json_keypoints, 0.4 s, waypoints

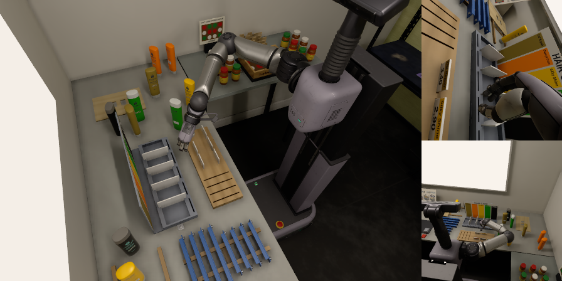R 521 -141 82, 16 -11 -98, 69 73 3, 13, tips 13 26 104, 20 52 106, 5 53 105, -9 34 55. Base. Camera 677 472 955, -24 -55 -80, -92 39 1
{"arm": {"points": [501.3, -127.9, 200.0, 509.3, -153.6, 81.9, 532.3, -129.3, 82.9], "thumb": [13.0, 26.2, 104.0], "index": [20.3, 52.1, 105.8], "middle": [5.2, 52.5, 105.4], "ring": [-8.5, 33.8, 55.2]}, "base": [0.0, 0.0, 0.000]}

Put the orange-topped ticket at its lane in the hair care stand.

{"arm": {"points": [431.6, -95.8, 198.8, 416.4, -104.3, 78.9, 449.5, -97.6, 79.0], "thumb": [13.0, 26.3, 104.0], "index": [20.3, 51.3, 105.0], "middle": [5.3, 53.1, 105.6], "ring": [-8.5, 33.8, 55.1]}, "base": [0.1, 0.0, 0.000]}
